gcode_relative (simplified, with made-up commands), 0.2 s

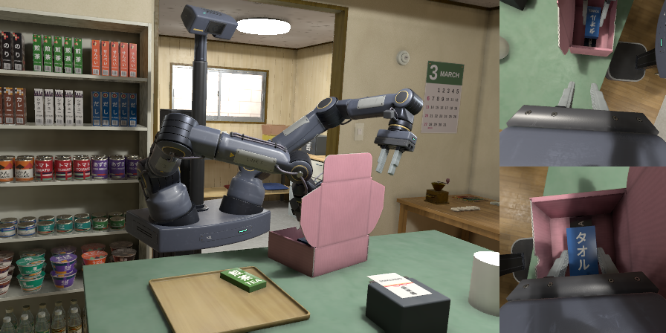R 534 49 65, 1 44 -90, 100 -1 0, 54. L 560 298 240, 0 -41 -91, -100 0 0, 30. Base. Camera 1290 -824 417, -77 62 -14, 63 78 4

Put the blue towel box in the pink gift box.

T1 G91 G1 X-0.8 Y0.6 Z-16.0 A-0.1 B0.1 C0.0 S68.4
